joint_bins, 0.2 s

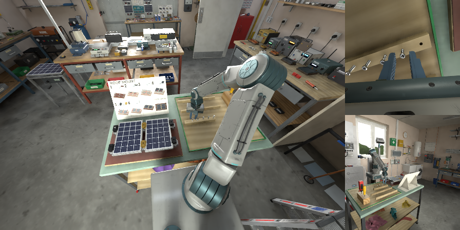R joints 45 40 41 114 -40 41 -144, 506 -103 83, -1 0 -100, 26 97 0, 24. Torso joints 608. Base. Camera 1 137 736, 64 -11 -76, -17 -99 0

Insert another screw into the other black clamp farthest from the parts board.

126 131 125 128 125 125 130 57 128 128 128 128
